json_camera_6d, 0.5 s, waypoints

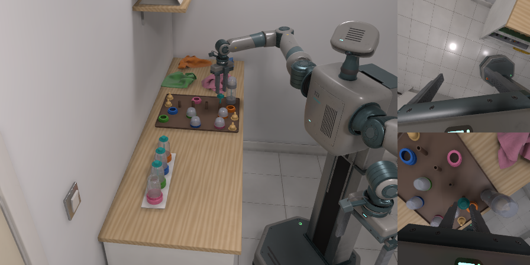R 127 -240 2077, -1 83 57, 81 -32 48, 39. L 428 322 982, -1 82 57, -35 -53 77, 128. Base. Camera 1111, 1 -82 -57
{"right": {"position": [0.127, -0.240, 2.077], "rotation": [-0.582, -0.463, 0.669, 0.813, -0.325, 0.483], "gripper": 0.039}, "left": {"position": [0.428, 0.322, 0.982], "rotation": [-0.936, 0.195, -0.292, -0.351, -0.534, 0.769], "gripper": 0.128}, "base": [0.000, 0.000, 0.000]}

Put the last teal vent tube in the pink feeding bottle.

{"right": {"position": [0.126, -0.220, 2.090], "rotation": [-0.582, -0.463, 0.668, 0.813, -0.325, 0.483], "gripper": 0.039}, "left": {"position": [0.428, 0.322, 0.982], "rotation": [-0.936, 0.194, -0.293, -0.351, -0.534, 0.769], "gripper": 0.128}, "base": [0.000, 0.000, 0.000]}
